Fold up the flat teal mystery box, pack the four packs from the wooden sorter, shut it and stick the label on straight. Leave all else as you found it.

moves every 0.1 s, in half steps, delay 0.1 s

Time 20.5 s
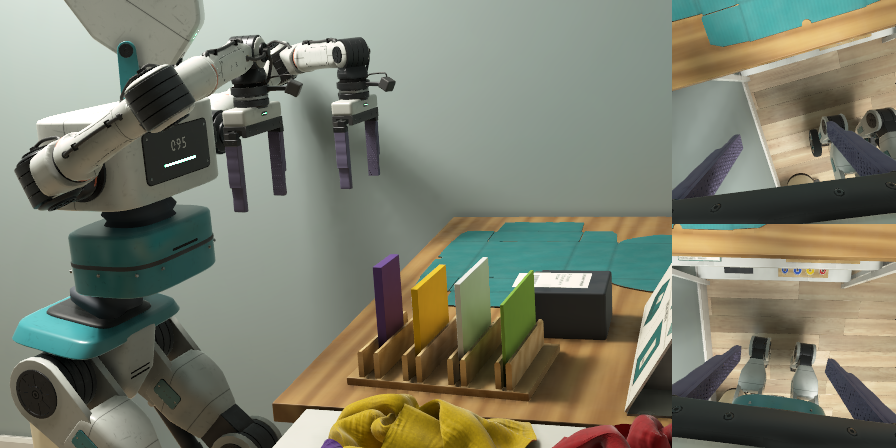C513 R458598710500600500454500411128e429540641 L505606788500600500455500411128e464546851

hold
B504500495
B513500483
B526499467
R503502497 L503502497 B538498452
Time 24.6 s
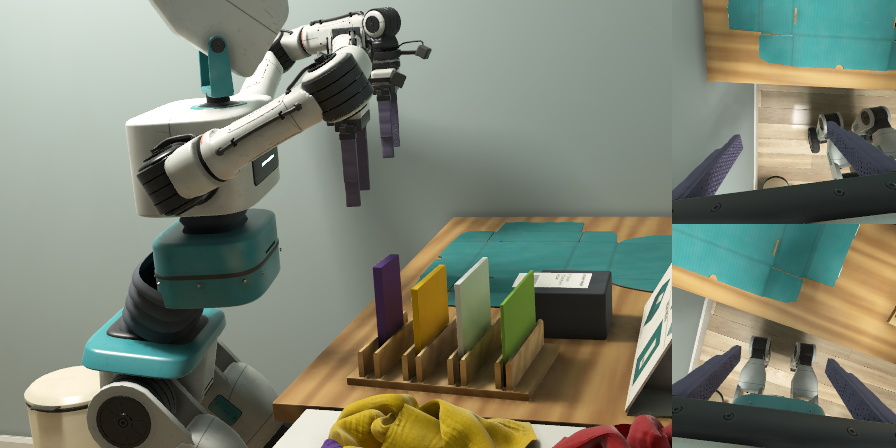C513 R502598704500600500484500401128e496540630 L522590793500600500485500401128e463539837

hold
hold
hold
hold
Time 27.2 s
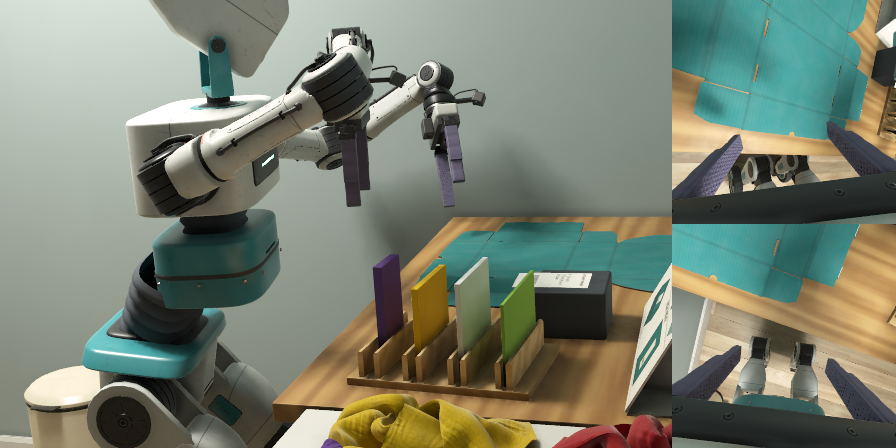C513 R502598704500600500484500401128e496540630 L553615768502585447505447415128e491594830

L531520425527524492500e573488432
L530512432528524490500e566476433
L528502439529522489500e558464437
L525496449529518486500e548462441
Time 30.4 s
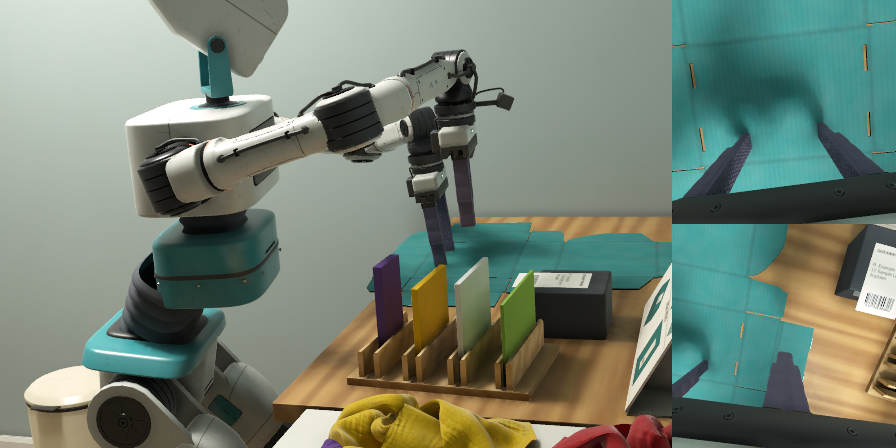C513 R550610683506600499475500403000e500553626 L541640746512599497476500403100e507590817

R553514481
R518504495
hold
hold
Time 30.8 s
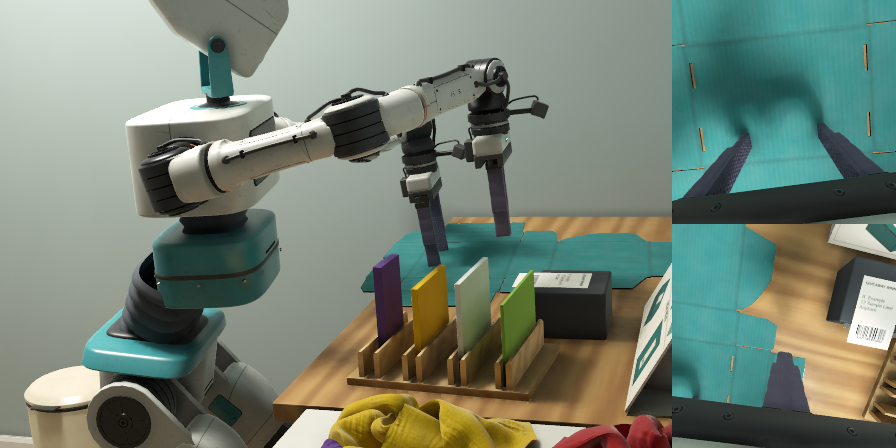C513 R562614678508600497472499404000e502556630 L539640746512599497476500403100e506590817

hold
hold
R506536503e501510499 L493502505
R510572504e504526498 L495484509503500503460
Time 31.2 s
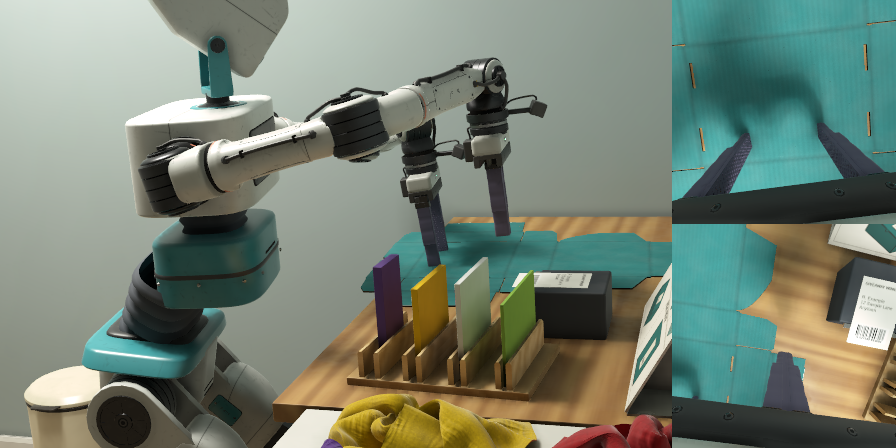C513 R562614678508600497472499404000e502556629 L539640746512599497476500403100e506590817

R511586502 L511458529501500501460
R510576501501500499500 L528440553500500500460
R504546501 L551458563500500500460
R500516500 L569482561501502501460
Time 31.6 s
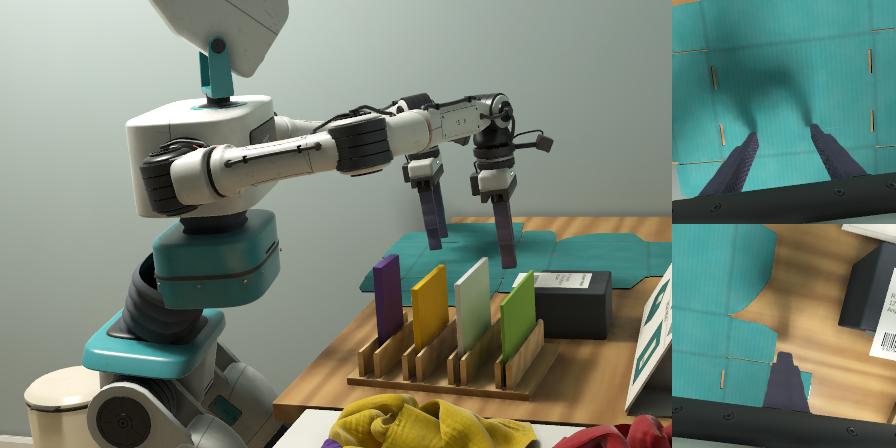C513 R564630678508600497472500404000e503563629 L542632753511599498476500403068e505586820

L579496559501502501460
L583502557500502500460e503486500
L583504557500502500468e510486492
L583504557
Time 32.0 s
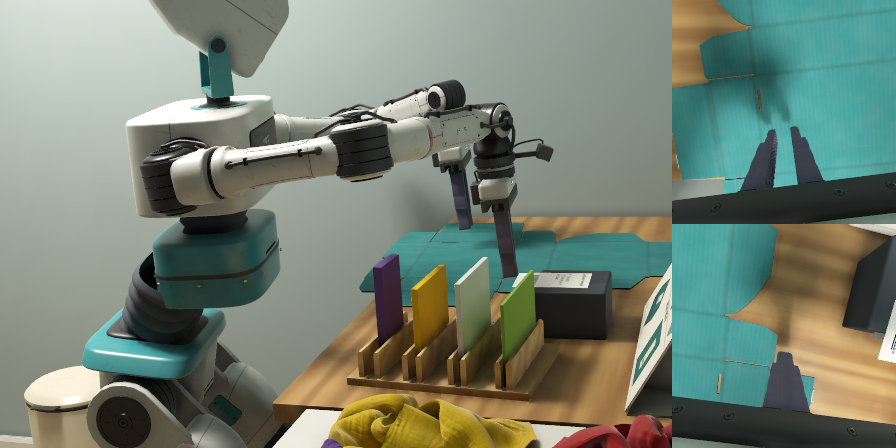C513 R564632678509600498472500404000e503564629 L558630766509600497475500403014e504583822

L583504554
L583504557501502499500
L583504557
L583504554
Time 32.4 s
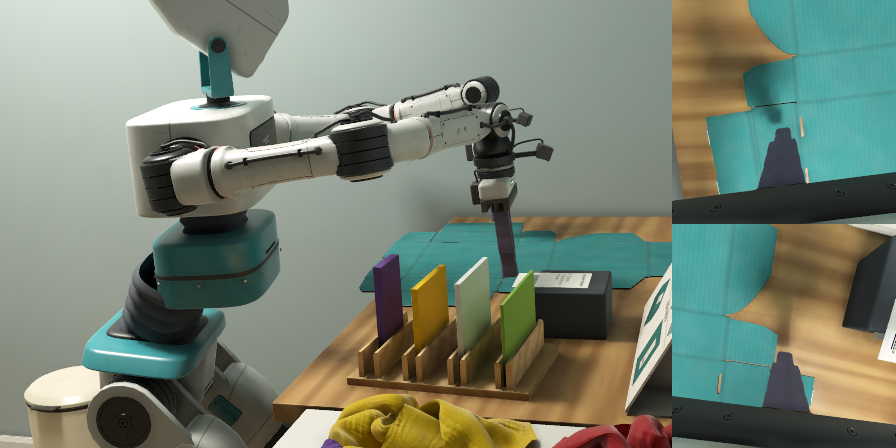C513 R564632678509600498472500404000e503564629 L577631779508600497474499404000e508582817

L579504550503502497500
L576502548
L553502534
L523502513
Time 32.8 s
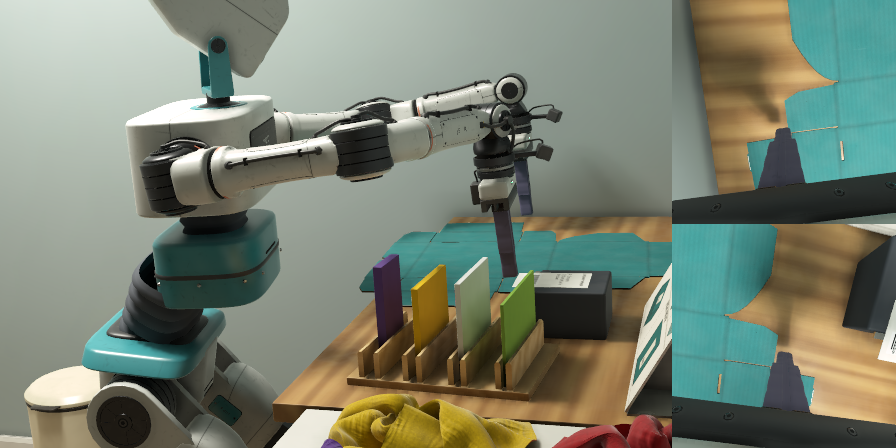C513 R564632678509600497472500404000e503564629 L594632790508600497473499404000e516578806

R500500500
hold
hold
L500500500
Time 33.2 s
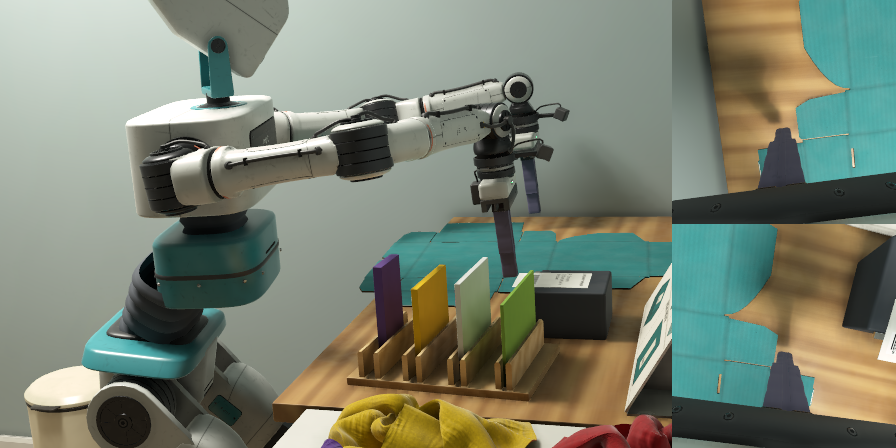C513 R564632678509600498472500404000e503564629 L597632792509600498473500404000e517577803

R500506500 L501504499
R500526494 L503526494500502500500
R498542490 L504544490
R500542494500502500500 L502542491
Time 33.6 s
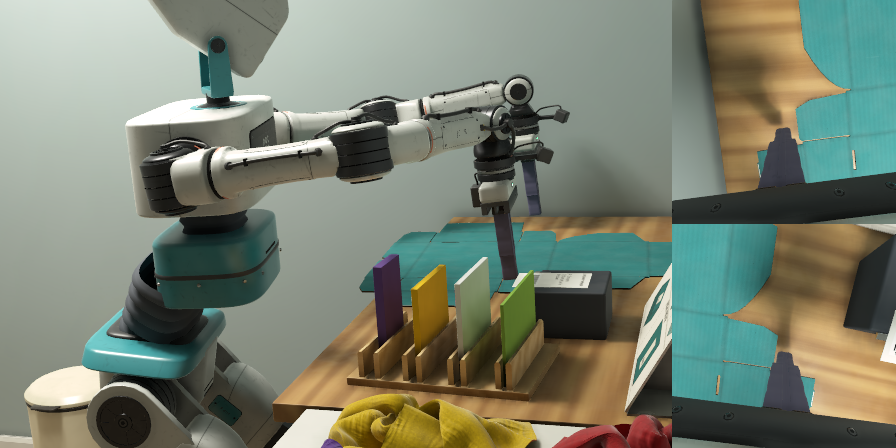C513 R564635678509600498472500404000e503565629 L597634792509600498472500404000e517578803

R503530503 L501530493
R503514511 L498514487
R504504517 L496504483
L497502489
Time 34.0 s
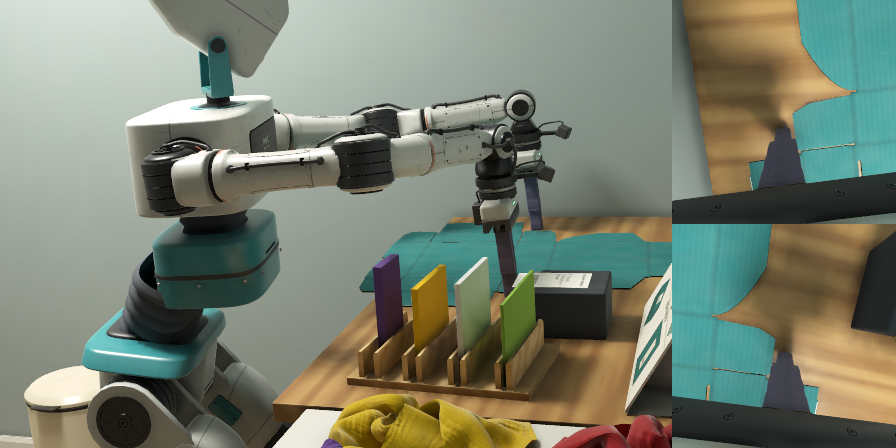C513 R564641678509600497471500404000e504569629 L597641789509600498472500404000e517582802

R500502508 L498500496499500501500
R500494506 L500492497
R502484507 L498482496
R502470507e500478506 L498470493
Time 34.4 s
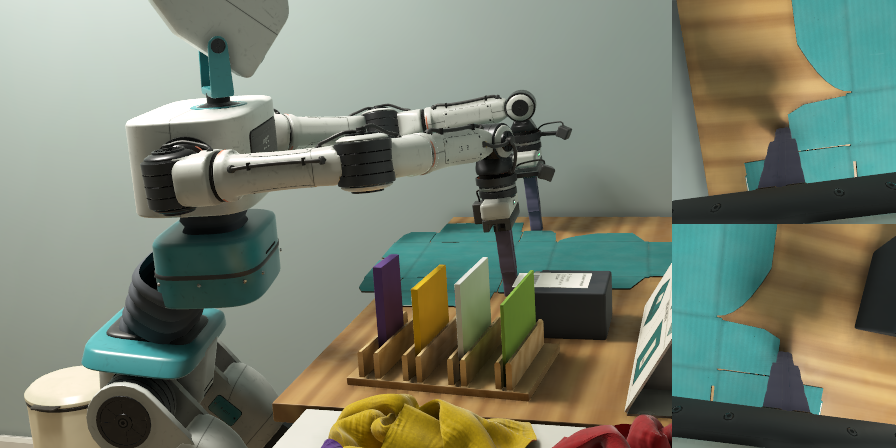C513 R565641679509600497471500404000e504569630 L597641788508600498472500404000e517582802

R503462511 L499464489
R506456517 L498458482499502499500
R510452525501498496500 L496454475496502496500
R514452535505498488500 L496454463490502493500e494486516
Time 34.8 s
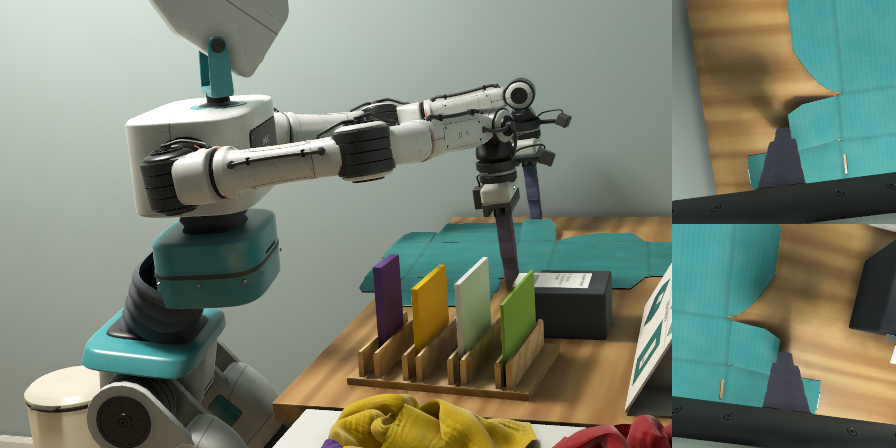C513 R565633681508600497471499404000e504565632 L596633787509600498472501404000e518579802

R519458544511498483500 L495458452483502492500e490492520
R521468557517496478500 L490470440476504491500e484504529
R521482568522494476500 L484484431470506491500
R521494568523494478500 L483494433469506493500
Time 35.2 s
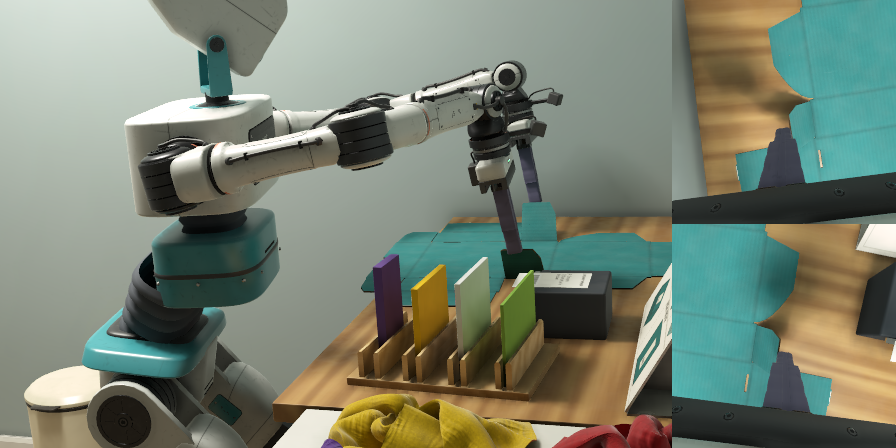C513 R569624689520598503473509404000e503560633 L595623777515598487470492405000e515577807

R520496567522494479500 L480498433469506496500
R519508566522494485500 L480510433472506501500
R518520563521494492500e506524511 L483520438476506505500
R517532556518494495500e506528514 L485532443482506505500
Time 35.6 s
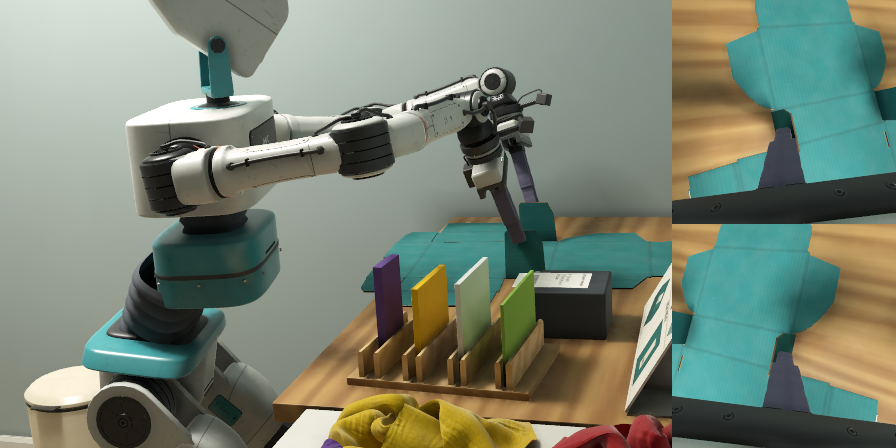C513 R573623704534592520480528406000e504564632 L590624763517592465465473410000e512583812

R515538552514496497500e505532518 L485538448486504503500
R515538557510498498500e507530536 L481538444492504503500
R514534559506498497500e508524545 L479534443496502502500
R507536539 L486536462
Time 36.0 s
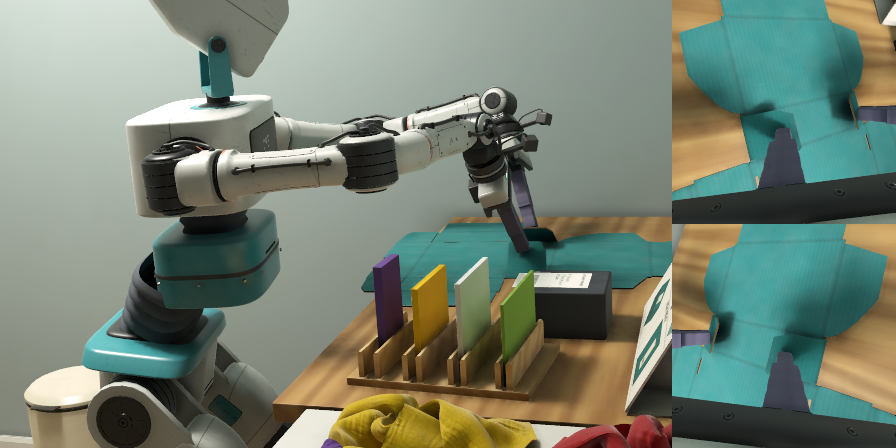C513 R577631717535588531484538409000e506571638 L587631750513588455463462415000e511589811

R504536517 L495536485
R502522504 L498524496
R500506494 L502506504
R496482472 L510484525
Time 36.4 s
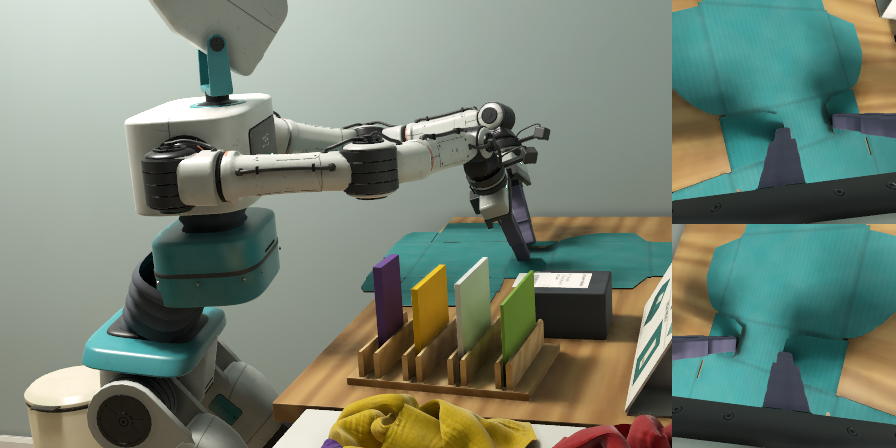C513 R578637722536588532485539409000e506574643 L585637745513588454463462415000e511592810

R491454448 L518454549
R488422443497502503500 L518422554504498501500
R477412452493502507500e492440473 L508410553509498502500
R445426466487502515500 L474426558516498504500
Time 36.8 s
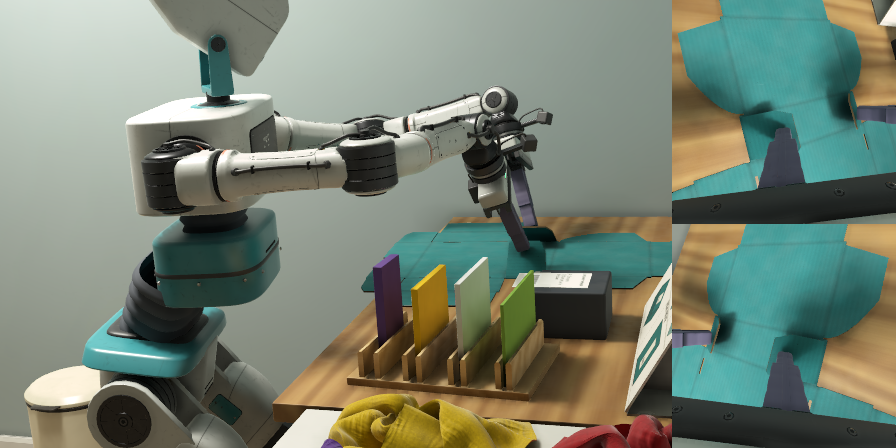C513 R576627713536588531484538409000e505569634 L588627753512589455464462415000e512587810

R414448476482504519500 L439452566523496505500
R397470479484504521500 L425472573526494507500
R394490476485504519500 L424490577524496509500e457482553
R395514472487504518500 L427516577520498508500
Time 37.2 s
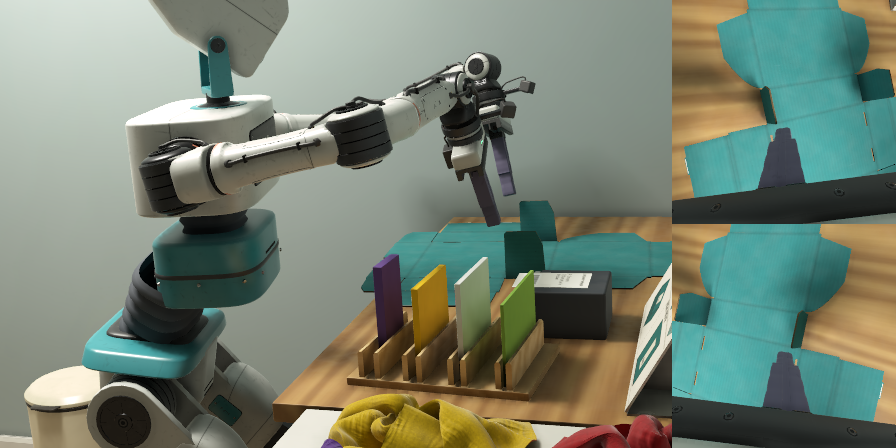C513 R559615707526594521478527406000e502558630 L577615768510595470468474409000e508580818

R397532471487502518500 L427534577517498508500
R400542471487500518500e492500476 L430542577516500509500
R400542471488500516500e492500479 L431540578516500509500
R398540472488502516500e493504480 L430540577516498506500
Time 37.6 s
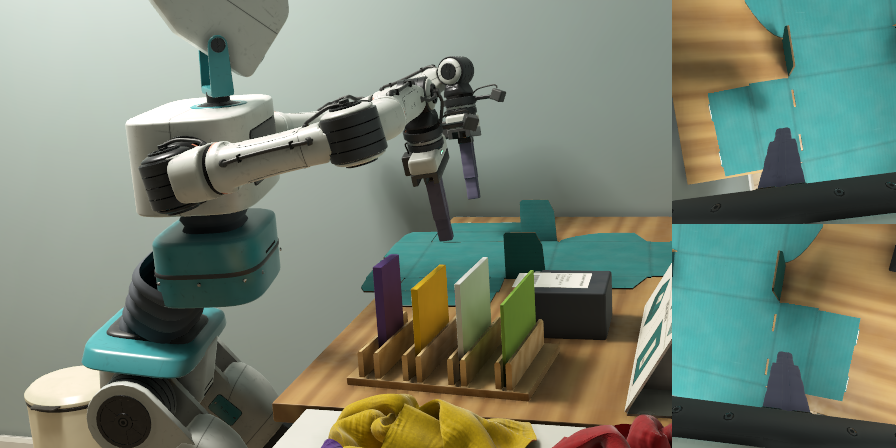C513 R537621701514598511474515405000e500557624 L562621785506598484470486406000e496580830

R398542472488502516500e495506485 L431540575516498506500
R400542471488500516500 L433540577517500508500
R411536473489500515500 L439536569515500508500
R447520484 L464520540509500505500
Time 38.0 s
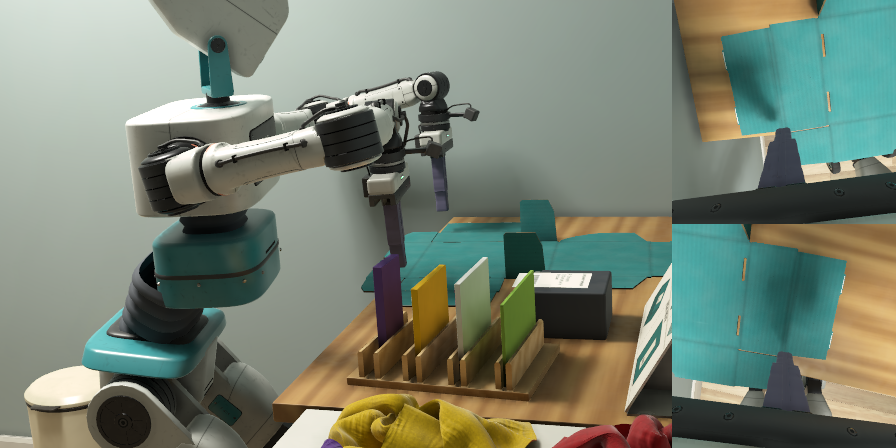C513 R515630695504600503472504404000e499558620 L546630802502600496471497404000e481579839

L486506512
hold
R499500501499500501500
R499500501
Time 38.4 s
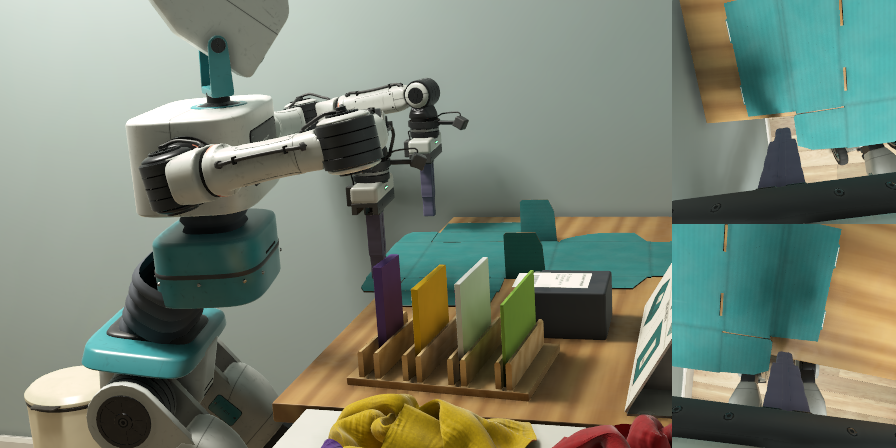C513 R508632693500600501472501404000e498559619 L541632807500600500471500404000e476577841

hold
R501506499 L503506500
R503526500 L504526501
R504544501 L506544500
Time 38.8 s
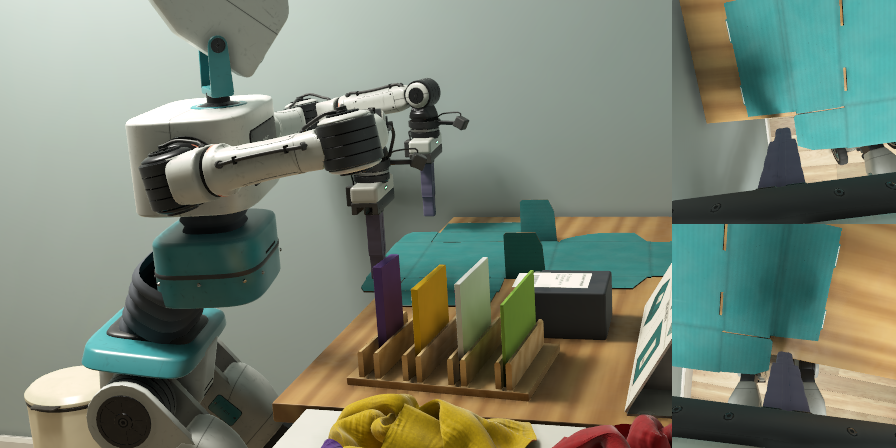C513 R508633693500600500472500404000e499559619 L542633807500600500471500404000e476578841

R504542504 L503542497
R503530506 L500530494
R503514514 L497514489
R505504518 L496504483499500499500
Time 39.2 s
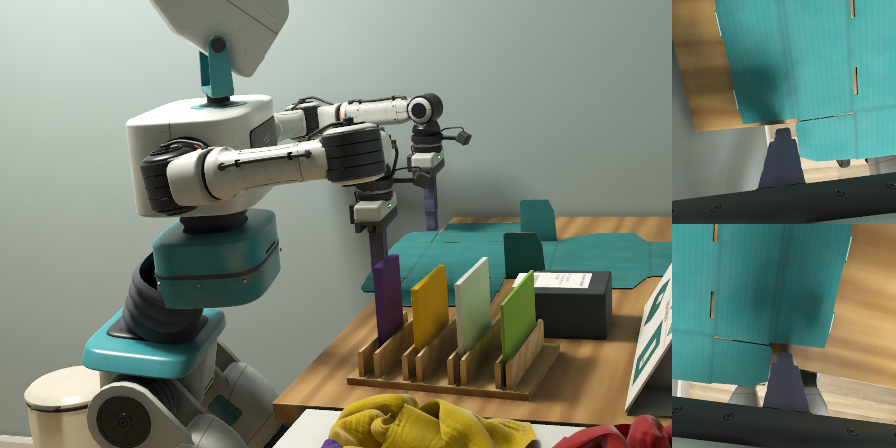C513 R509641694500600500472500404000e500564620 L542641807499600500471500404000e476579841

L498502487
R503500508 L498498496
R502494504 L499490499500500500500
R503484506 L500482497
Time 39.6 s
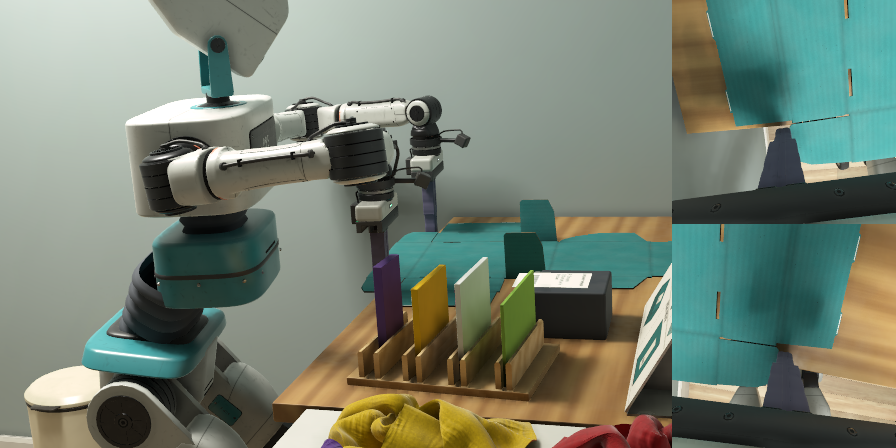C513 R509641696500600499472499404000e501564622 L542641805500600500471500404000e476579841

R502470507 L498472493
R502462510 L498464490
R505456515e499472510 L496458483
R507454522503500500500 L495454476
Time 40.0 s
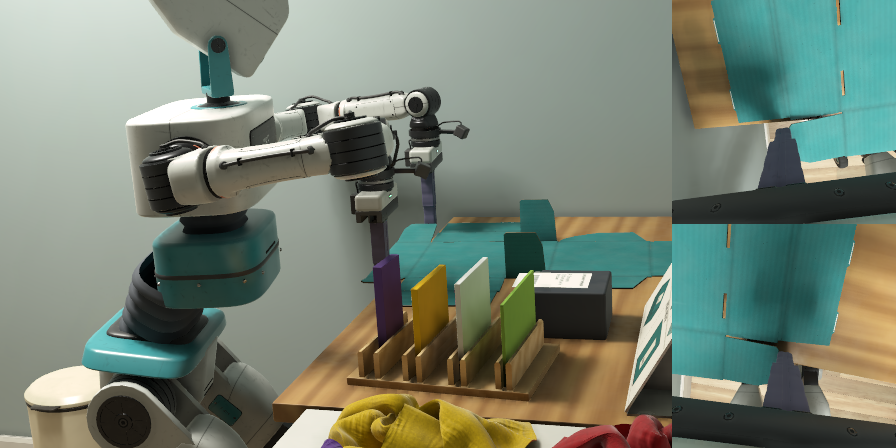C513 R510636697500600499472499404000e501562623 L541636804500600501472501404000e477579841

R510454534508500497500 L490456466493500502500
R513460545515500495500 L487462455485500505500
R518468557522500493500 L485472443478502507500
R521482568527500492500 L481486434473502508500
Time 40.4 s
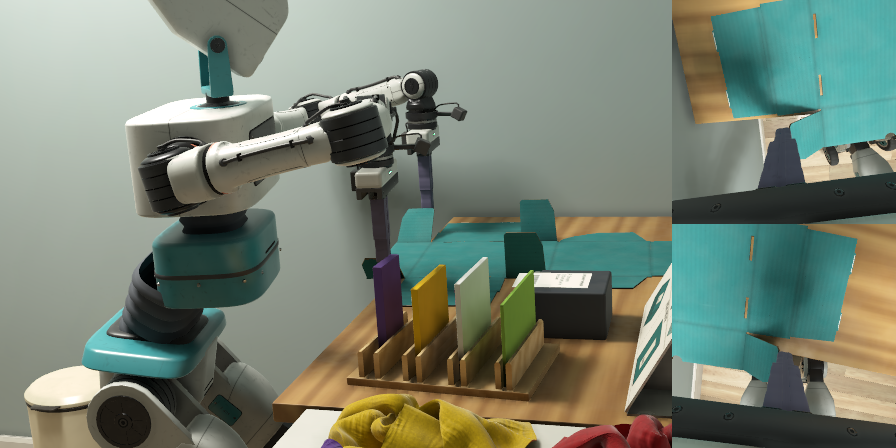C513 R511626703501600504472504404000e501557626 L540626798499600496472496404000e479578840

R520494570527500492500 L481494431473500508500
R519498569527500492500 L480498433473500508500
R518510563525500493500e506522505 L481510434475500507500
R518520560522500493500e506524508 L483522438478500507500
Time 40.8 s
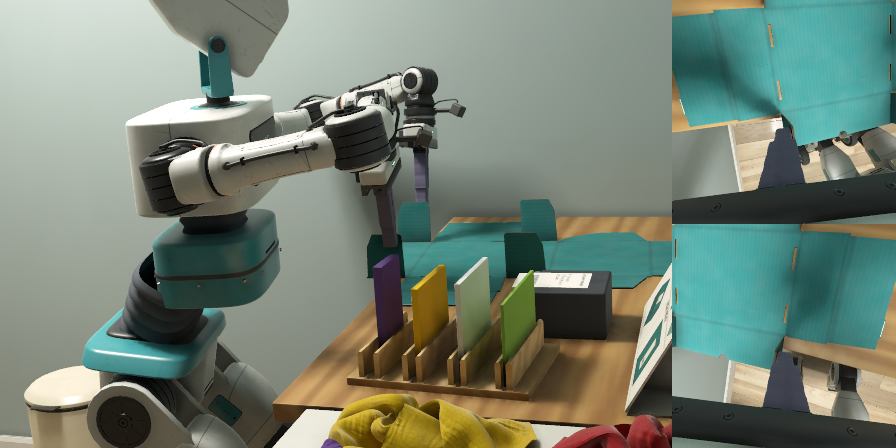C513 R516624718507597523472524407000e502560628 L535624783493597477472476407000e480579840

R517532556518500495500 L483532444480500507500e494500503
R517538553515500495500 L485538448485500505500e496502502
R515536557511500497500 L483536444490500502500
R515534557507500498500 L482534443494500500500
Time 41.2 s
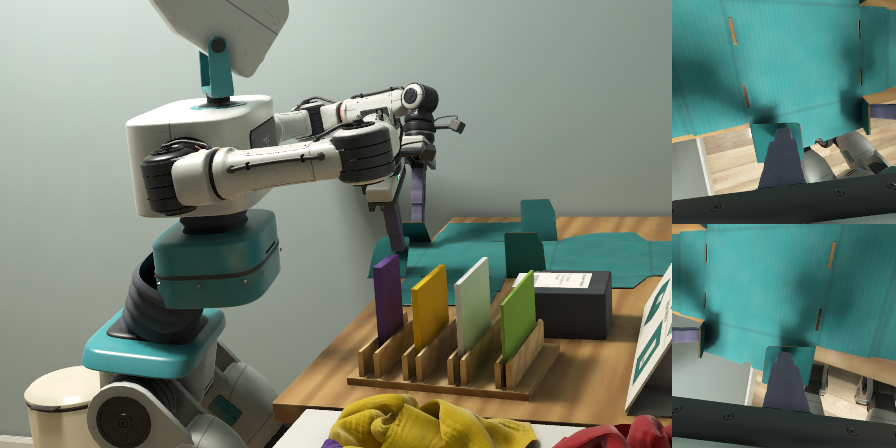C513 R520630730511593536474538411000e504567631 L532630771489592464474462411000e480580840

R512536538 L488536462497500500500
R505534515 L496534483
R502522504 L500522494
R498506496 L502508504
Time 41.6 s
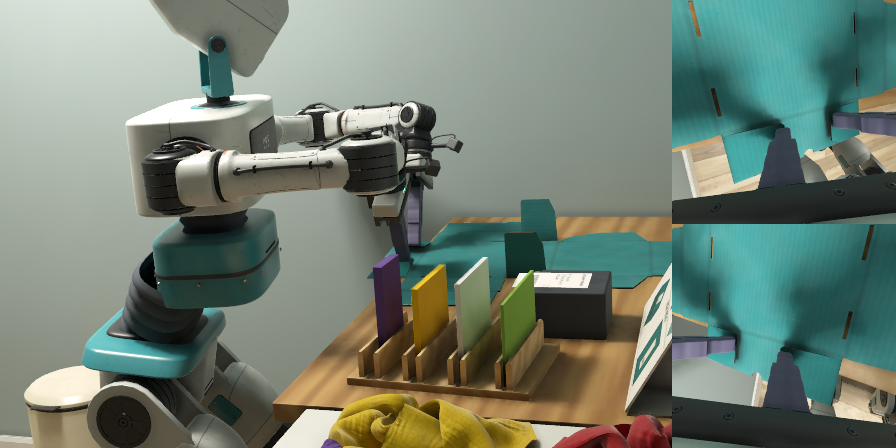C513 R522637739512591539474541412000e506572638 L529637762489591461474460412000e481582839

R493484475 L508486527
R486454450 L515456549
R483422444496500502500 L517422553504500498500
R479414451490494502500e488442475 L521410549510500495500
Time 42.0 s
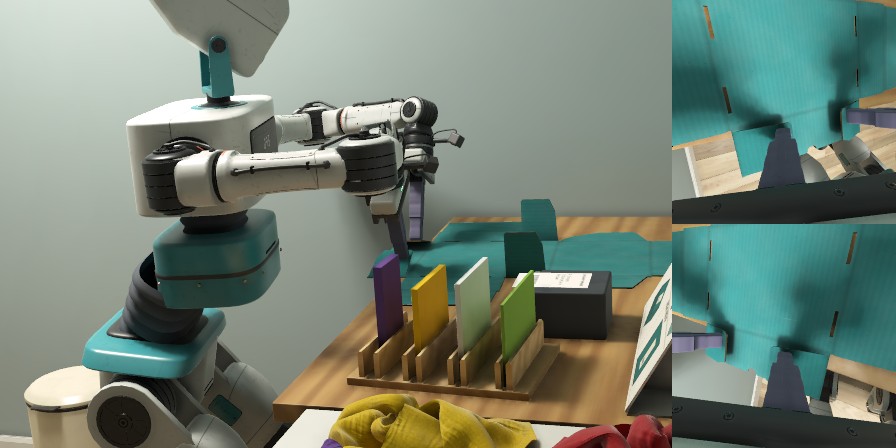C513 R521633733512591539474541413000e504570632 L531633768488591461474459413000e480581840

R462430468485472502500e493450496 L544424538515500487500
R443452483482450499500e498464514 L569444525517498478540
R437466489482442499500 L577470511519498474540
R440480489483440498500 L577496502519496474540
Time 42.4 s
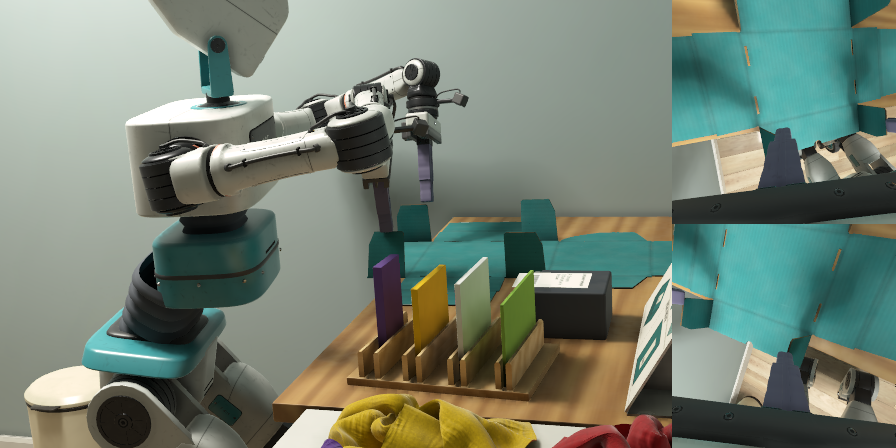C513 R512618726505595532492532406000e503560630 L540616776498595470471471409000e485578837

R449506494486438495500 L576522491519496474540
R455536499490438493500 L576540485519496474540e529506480
R459554500493440493500 L576544482517494472540e526508480
R465554500495446493500 L567538483514494472540
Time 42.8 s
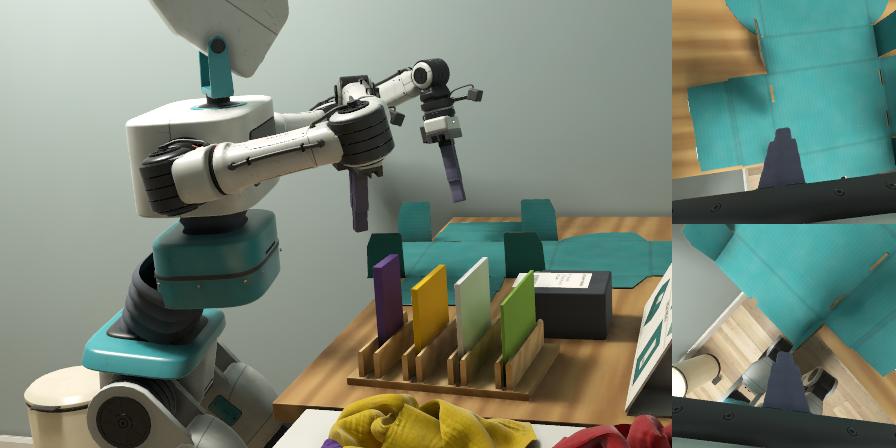C513 R501619725496598522538521410000e504560635 L557620775517597484470489405000e492580832

R480532501497468494500 L538524488509498484540
R493510499499490499500 L511508497503500494540
L500500500500500497540
L499500501500500500540
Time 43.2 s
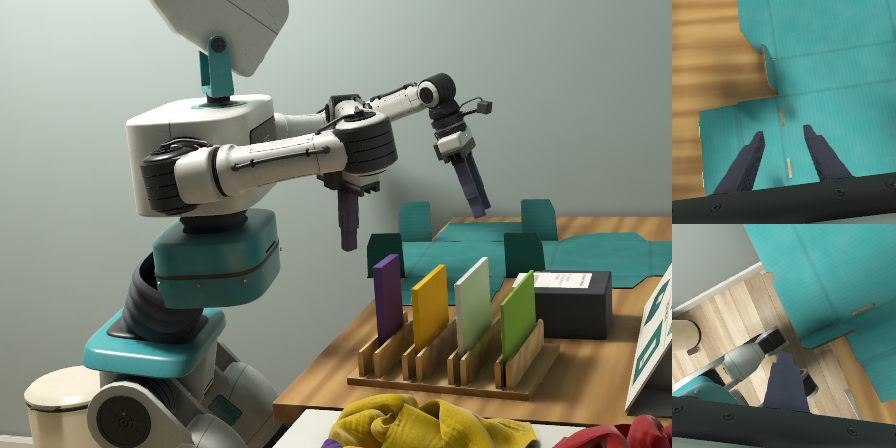C513 R496626725495598518561517422000e505563638 L566625772529595491471500404069e496582830

L500502500500500500540
hold
hold
R501500501500496500500 L500506500
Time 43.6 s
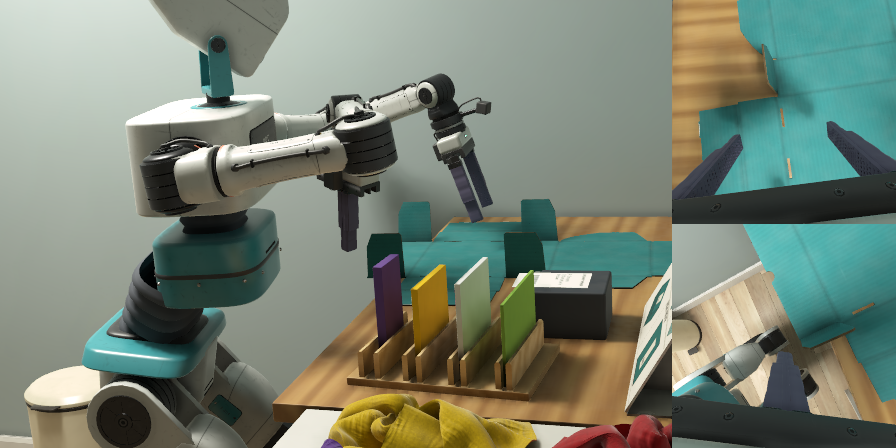C513 R496626725495598518560518422000e505563638 L566625772530595491471500404128e496582830

R504502501497478497500 L502540504504500496500
R506502503495458493500 L502574507508502491500
R509502502495448493500 L500572506507502493500
R510502501495446493500 L500552503
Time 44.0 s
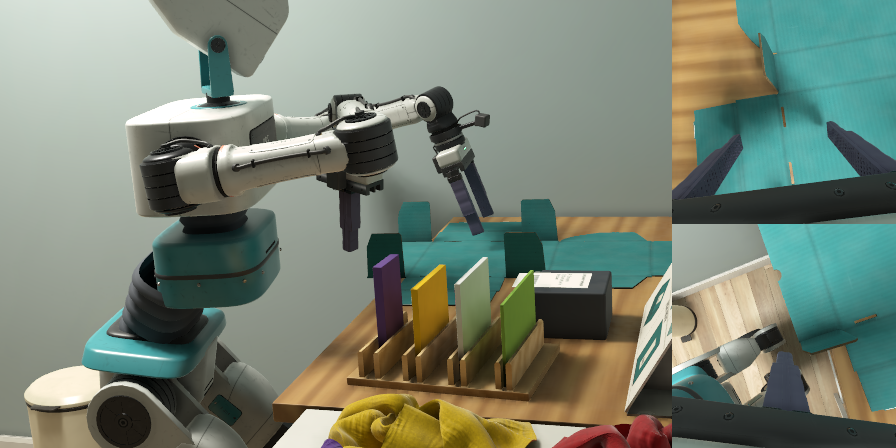C513 R496626725494599515573515433000e505564640 L566634773533594494471504404128e494584831

R509502502495448490500 L500544500
R511502502495452490500 L499550501
R520504499496470496500e500496506 L499550501
R527502495e498492496
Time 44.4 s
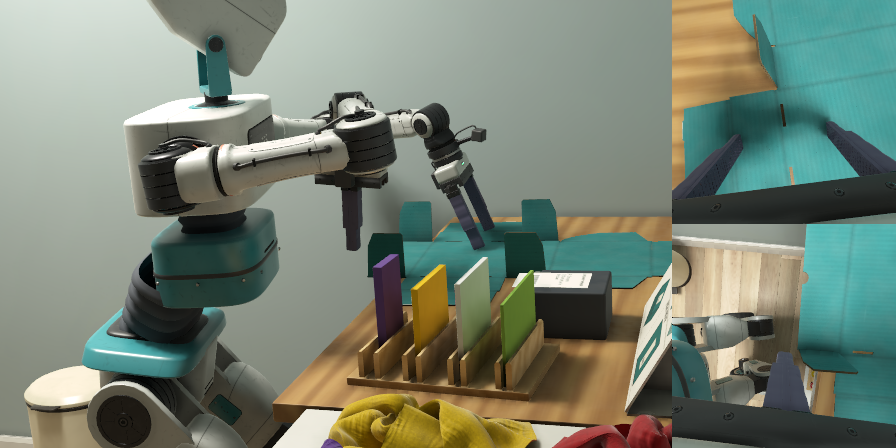C513 R498627725496599510594507467000e506564644 L567639773536593491470502405127e491586832

R529492492501500501500e498494490 L499548501
R528482493 L499546501
R532478491502500504500
R539476490 L497546503
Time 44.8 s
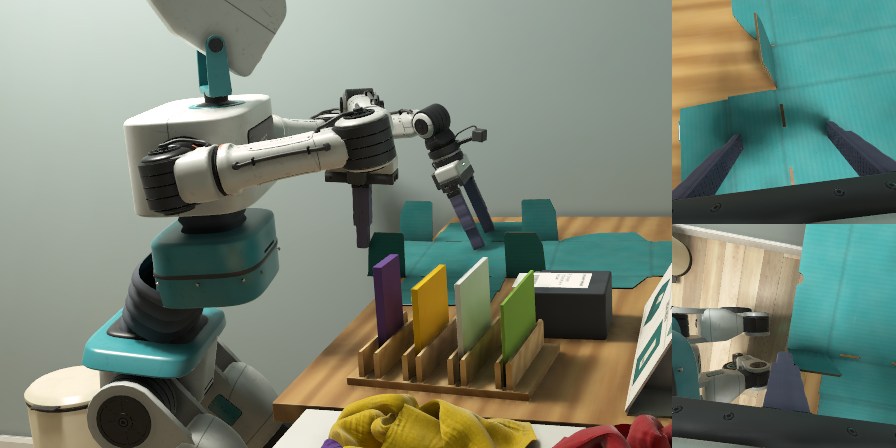C513 R503625724495599509595507471000e506563643 L567639773535593489470500405127e491586833

R549478488500500503500
R559482486500502503500 L497546503
R563490484502502504500
R564500483502500504500 L495546506513500501500
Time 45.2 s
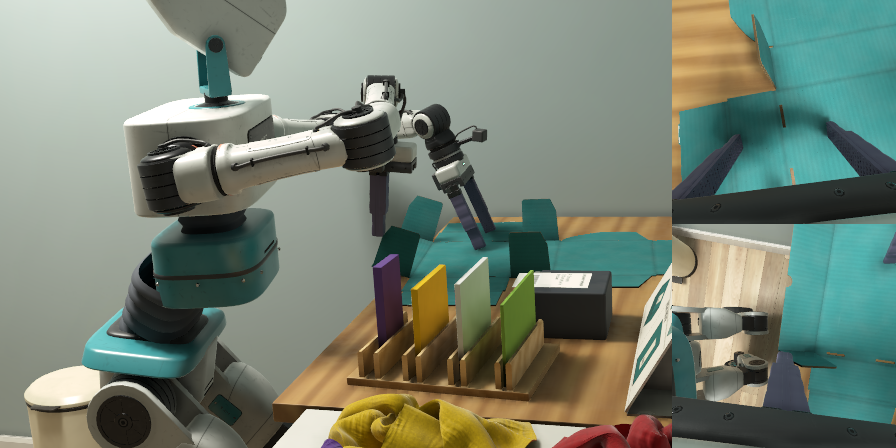C513 R511619721491599510595511471000e505562641 L567639772535593489471500404128e491586832

R563512482500502503500 L496544507509500490500
R560522482497502503500 L496540507506500478500
R556534483499502504500 L496538507506500473500
R549544485 L496536507504500471500
